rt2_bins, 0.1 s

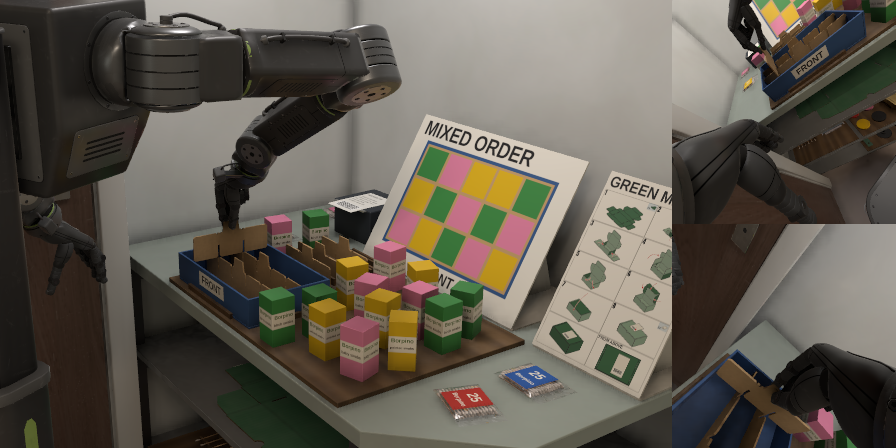R 477 10 119, 5 5 -100, 43 90 6, 0, tips 13 33 104, 20 43 105, 4 43 105, -9 36 47, -18 35 43. L 240 156 53, -8 0 -100, -98 21 8, 81, tips 13 10 103, 18 -89 104, 3 -90 105, -11 -90 102, -24 -88 86. Base. Camera -823 -977 678, 81 48 -33, 51 -86 0

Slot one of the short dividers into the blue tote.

0 128 128 126 128 128 128 255 128 128 128 128 128 128 128 128 128 128 128 128 128 128 128 128 128 128 128 128 128 0 128 128 128 128 128 128 128 128 128 128 128 128 128 128 128 128 128 128
